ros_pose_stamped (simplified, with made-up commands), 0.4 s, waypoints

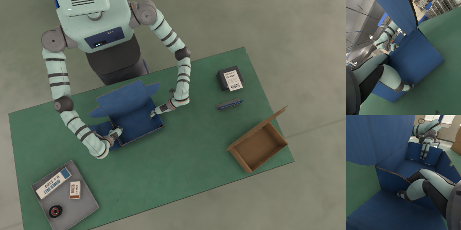R 517 -135 29, -57 -7 -82, -5 100 -5, 0, tips 11 33 104, 18 41 105, 4 42 104. L 529 103 28, 4 -38 -92, -10 92 -38, 36, tips 13 -15 104, 18 -63 106, 3 -65 105. Base. Camera 856 76 1259, -23 9 -97, 37 93 0
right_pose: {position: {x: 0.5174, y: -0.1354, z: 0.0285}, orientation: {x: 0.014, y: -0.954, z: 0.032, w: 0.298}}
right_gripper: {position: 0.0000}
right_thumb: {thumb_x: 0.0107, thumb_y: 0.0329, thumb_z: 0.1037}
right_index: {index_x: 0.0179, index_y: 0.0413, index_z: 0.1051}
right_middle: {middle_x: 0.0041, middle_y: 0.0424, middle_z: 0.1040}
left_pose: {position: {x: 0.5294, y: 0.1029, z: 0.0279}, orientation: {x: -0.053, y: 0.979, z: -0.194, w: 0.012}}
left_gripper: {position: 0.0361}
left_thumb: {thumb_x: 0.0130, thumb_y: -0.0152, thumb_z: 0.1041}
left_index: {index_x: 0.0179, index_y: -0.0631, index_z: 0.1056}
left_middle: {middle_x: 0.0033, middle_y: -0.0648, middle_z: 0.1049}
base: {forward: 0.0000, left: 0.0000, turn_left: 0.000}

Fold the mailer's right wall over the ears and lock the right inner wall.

right_pose: {position: {x: 0.5154, y: -0.1366, z: 0.0235}, orientation: {x: 0.014, y: -0.950, z: 0.034, w: 0.310}}
right_gripper: {position: 0.0003}
right_thumb: {thumb_x: 0.0153, thumb_y: 0.0701, thumb_z: 0.0794}
right_index: {index_x: 0.0147, index_y: 0.0196, index_z: 0.0922}
right_middle: {middle_x: 0.0041, middle_y: 0.0278, middle_z: 0.0952}
left_pose: {position: {x: 0.5299, y: 0.1082, z: 0.0282}, orientation: {x: -0.054, y: 0.992, z: -0.115, w: 0.006}}
left_gripper: {position: 0.0016}
left_thumb: {thumb_x: 0.0169, thumb_y: -0.0578, thumb_z: 0.0863}
left_index: {index_x: 0.0173, index_y: -0.0326, index_z: 0.0946}
left_middle: {middle_x: 0.0042, middle_y: -0.0461, middle_z: 0.1003}
base: {forward: 0.0000, left: 0.0001, turn_left: 0.000}
